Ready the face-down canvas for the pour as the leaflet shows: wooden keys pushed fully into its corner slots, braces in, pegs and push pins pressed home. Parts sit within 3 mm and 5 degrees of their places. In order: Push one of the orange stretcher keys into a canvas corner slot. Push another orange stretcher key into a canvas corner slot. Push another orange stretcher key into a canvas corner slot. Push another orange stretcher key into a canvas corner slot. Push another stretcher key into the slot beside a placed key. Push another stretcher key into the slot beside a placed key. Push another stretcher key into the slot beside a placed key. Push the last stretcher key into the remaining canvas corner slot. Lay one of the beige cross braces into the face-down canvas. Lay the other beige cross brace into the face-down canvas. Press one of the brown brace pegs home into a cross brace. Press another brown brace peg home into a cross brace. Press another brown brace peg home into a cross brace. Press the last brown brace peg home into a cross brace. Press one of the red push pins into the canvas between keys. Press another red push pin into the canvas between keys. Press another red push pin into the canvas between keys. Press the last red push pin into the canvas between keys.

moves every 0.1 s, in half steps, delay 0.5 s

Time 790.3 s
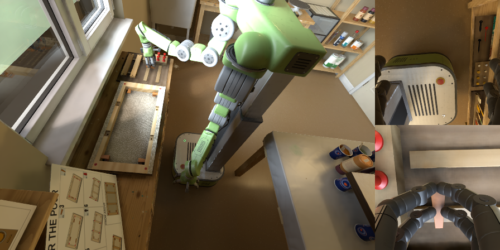C555 R467703519525597499497500400000t518493646i518506646m482512646r482490646e521642484 L542765325500600500401500515126t518574647i518426647m482426647r482574647e573669387

Rt500491501m500509501r500490501
Rt500495500m500507500r500491500
Rr500495500
Rm500502500r500496500
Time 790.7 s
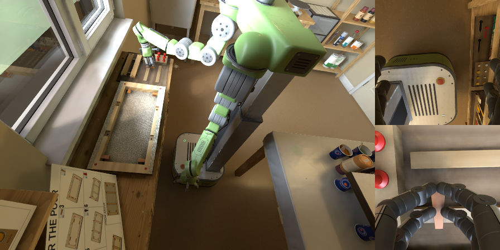C555 R467703519526597499497500400006t518488646i518510646m482512646r482489646e520641484 L542765325500600500401500515126t518574647i518426647m482426647r482574647e573669387

Rm500500501
R502498500r500499501
Rm500499500r500501500
Rr500502500
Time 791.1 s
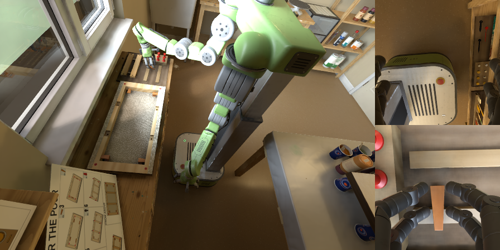C555 R467704519526597499497500400022t518481647i518519647m482520646r482480646e520641484 L542765325500600500401500515126t518574647i518426647m482426647r482574647e573669387

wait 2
Rr500501500
R508488498500500496500t500498500i500502500m500502500r500499500
R522468497500500488500r500498500
R528454499500500484500t500498500
R528454499500500484500r500499500
R522464499500500488500
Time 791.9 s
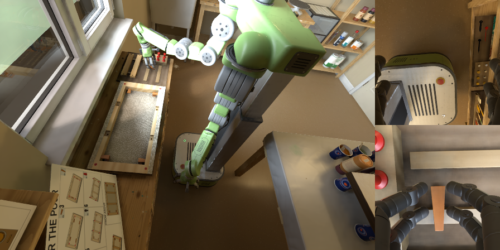C555 R468704519527596499497500400023t518481647i518519647m482520646r482480646e520641484 L542765325500600500401500515126t518574647i518426647m482426647r482574647e573669387

R510482498
hold
hold
R500500500500500506500
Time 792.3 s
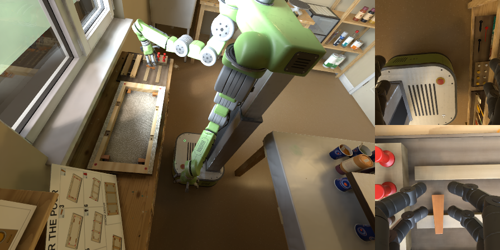C555 R473695519536593499497500400027t518479647i518521647m482522647r482478647e519634484 L542765325500600500401500515126t518574647i518426647m482426647r482574647e573669387

R500500500500498514500
R502500498502498516500e528518489
R500500498502498516500
R500500498
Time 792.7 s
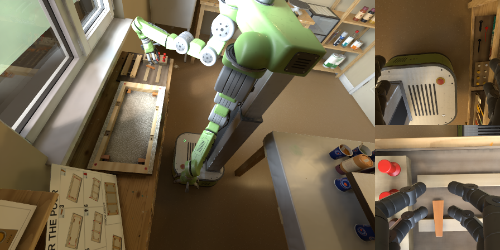C555 R474694519537593498497500400027t518478647i518521647m482522647r482478647e519632484 L542765325500600500401500515126t518574647i518426647m482426647r482574647e573669387

hold
hold
hold
R504506498500500502500
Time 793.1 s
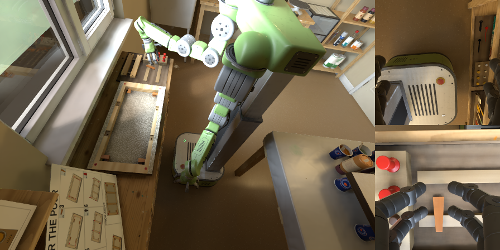C555 R473694519527596500498501400027t518478647i518521647m482522647r482478647e524636482 L542765325500600500401500515126t518574647i518426647m482426647r482574647e573669387

R504518498
R504540498500502502500
R502554500
R502546500
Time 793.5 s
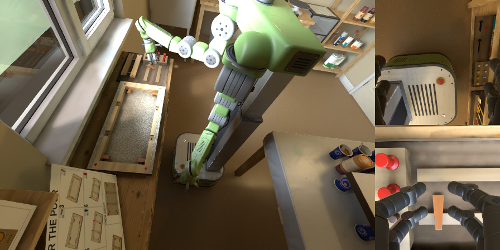C555 R473694519526596500498501400027t518478647i518521647m482522647r482478647e524637482 L542765325500600500401500515126t518574647i518426647m482426647r482574647e573669387

R500528500
R500510498
R504502498
hold
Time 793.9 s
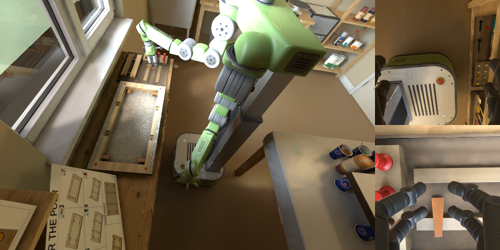C555 R473702519525597500497500400027t518478647i518521647m482522647r482478647e525642482 L542765325500600500401500515126t518574647i518426647m482426647r482574647e573669387

hold
hold
Rt500505500i500495500m500496500r500505500
hold
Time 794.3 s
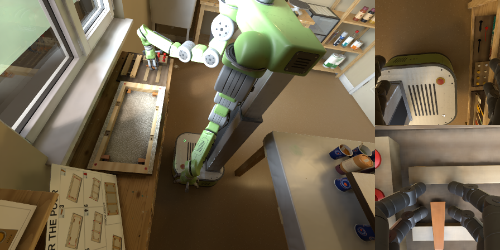C555 R473706519525597500497500400027t518478647i518521647m482521646r482478646e525644482 L542765325500600500401500515126t518574647i518426647m482426647r482574647e573669387

Rt500505500i500495500m500496500r500505500
Rt500505500i500495500m500496500r500505500
Rt500505500i500495500m500496500r500505500
Rt500505500i500495500m500500501r500501500
Rt500505500i500495500m500501500
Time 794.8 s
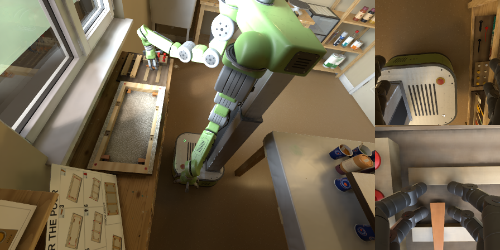C555 R473706519525597500497500400019t518483647i518517647m482519646r482482647e525644482 L542765325500600500401500515126t518574647i518426647m482426647r482574647e573669387

Rt500505500i500495500
Rt500505500i500495500
Rt500505500i500495500
Rt500502499i500496498m500496499r500505498
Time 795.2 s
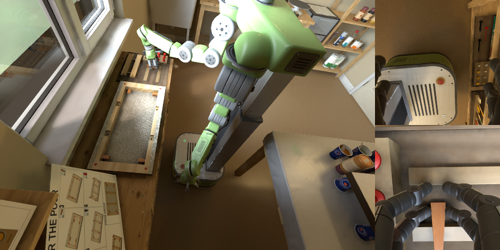C555 R473706519525597500497501400007t518489647i518512647m482517647r482484647e525644482 L542765325500600500401500515126t518574647i518426647m482426647r482574647e573669387

Rt500505496i500491495m500489496r500511496
Rt500501498i500496497m500494498r500506498
hold
Rm500495499
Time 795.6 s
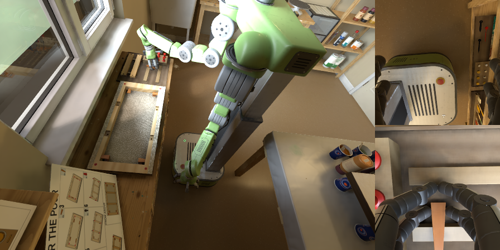C555 R473706519525597500497501400000t518494647i518508647m482518647r482484647e525644482 L542765325500600500401500515126t518574647i518426647m482426647r482574647e573669387

Ri500497499
hold
hold
hold
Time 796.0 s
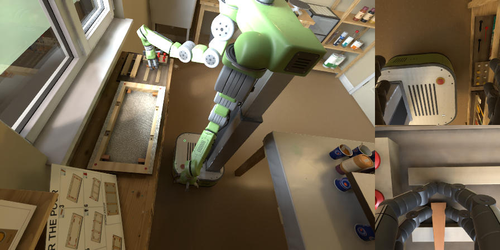C555 R473706519525597500497500400000t518493646i518506646m482517646r482485646e525644482 L542765325500600500401500515126t518574647i518426647m482426647r482574647e573669387

R500490500
R500480498500500498500
R496480492500500492500
R492484486500500486500
R487488482499500480500
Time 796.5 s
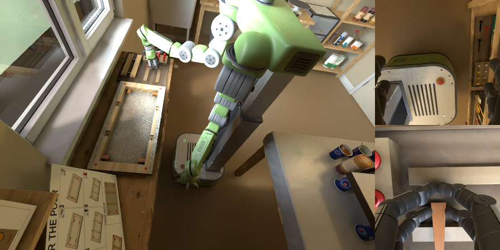C555 R473706519525597500497500400000t518493646i518507646m482517646r482485646e525644482 L542765325500600500401500515126t518574647i518426647m482426647r482574647e573669387

R483492480499502476500
R483496478499502474500
R483496478499500476500
R487494482497500480500
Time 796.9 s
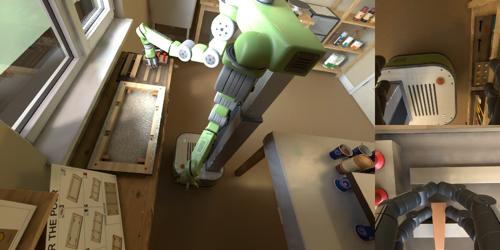C555 R472703517530595500497500400000t518493646i518507646m482517647r482485646e522640483 L542765325500600500401500515126t518574647i518426647m482426647r482574647e573669387

R494494488500502488500
R498496492500500496500
hold
R504498500500500500500
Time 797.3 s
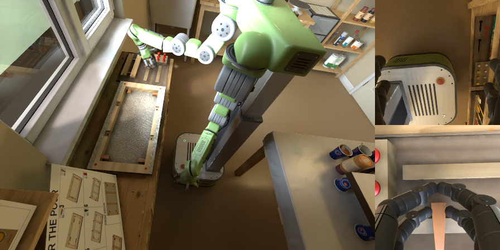C555 R469702514546589499496500400000t518493646i518507646m482517647r482485646e509632484 L542765325500600500401500515126t518574647i518426647m482426647r482574647e573669387

hold
hold
hold
hold
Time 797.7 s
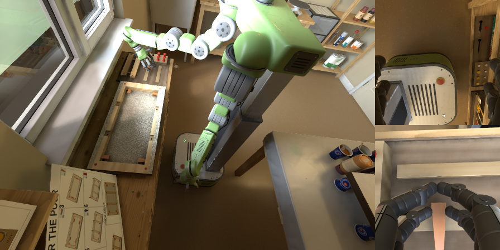C555 R468701511553585498496500400000t518493646i518507646m482517647r482485646e504629485 L542765325500600500401500515126t518574647i518426647m482426647r482574647e573669387

R502502498500500504500
R504506498500500508500
R504508498500500508500
R504508500500500506500
R502506500500500504500
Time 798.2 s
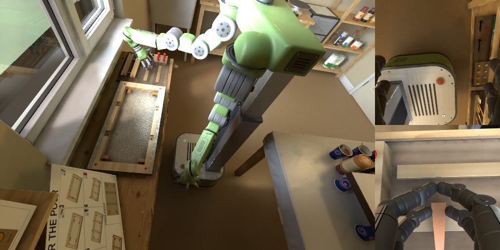C555 R468701512554584498496500400000t518493646i518507646m482517647r482485646e504629485 L542765325500600500401500515126t518574647i518426647m482426647r482574647e573669387

hold
hold
hold
hold
